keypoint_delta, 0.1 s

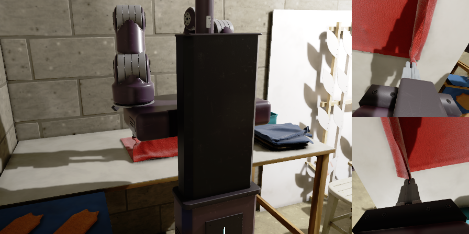R 52 417 1346, 0 100 0, -33 0 94, 3. L -186 420 1255, 0 100 -1, 33 -1 -94, 4. Base. Camera 1342, 0 27 96, 100 2 0

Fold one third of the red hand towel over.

R492516523498499506500499497 L493517523498499506501499497 B500500500
